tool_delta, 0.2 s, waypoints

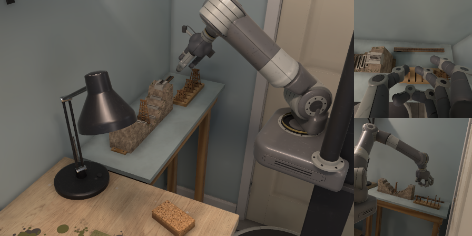R 41 663 1505, -52 81 26, 42 -3 91, 13, tips 0 -21 176, 30 51 178, 0 15 178, -30 -25 119. Base. Camera 1686, 1 52 85, 100 -3 0

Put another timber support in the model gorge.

R494552499499500500499t500500500i500501500m500500500r500500500 B500500500
